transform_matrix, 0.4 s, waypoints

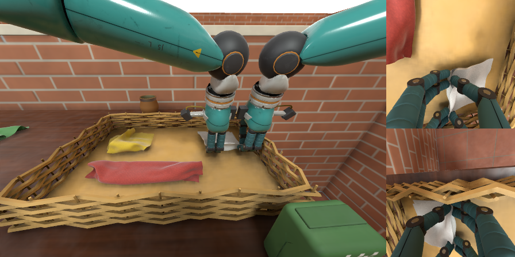R 514 -150 36, 28 1 -96, -96 -1 -28, 0, tips 0 -8 144, 12 7 145, -12 8 146. L 511 -55 35, 27 0 -96, 96 2 27, 0, tips 0 8 143, 12 -8 145, -12 -9 145. Base. Head 0 29. Camera 199 0 259, 88 0 -48, 0 -100 0
right matrix: 0.016 -0.960 0.278 0.514 -1.000 -0.014 0.007 -0.150 -0.003 -0.279 -0.960 0.036; gripper: 0.000; thumb: 0.000 -0.008 0.144; index: 0.012 0.007 0.145; middle: -0.012 0.008 0.146
left matrix: -0.016 0.962 0.273 0.511 1.000 0.017 -0.001 -0.055 -0.006 0.273 -0.962 0.035; gripper: 0.000; thumb: 0.000 0.008 0.143; index: 0.012 -0.008 0.145; middle: -0.012 -0.009 0.145
base: 0.000 0.000 0.000
head: 0.000 0.499

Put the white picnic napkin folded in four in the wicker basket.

right matrix: 0.016 -0.969 0.248 0.511 -1.000 -0.017 -0.001 -0.150 0.005 -0.248 -0.969 0.031; thumb: 0.000 -0.002 0.142; index: 0.012 0.002 0.144; middle: -0.012 0.002 0.144
left matrix: -0.017 0.969 0.248 0.507 1.000 0.018 -0.001 -0.055 -0.005 0.248 -0.969 0.031; thumb: 0.000 0.001 0.140; index: 0.012 -0.002 0.142; middle: -0.012 -0.002 0.143
head: 0.000 0.502
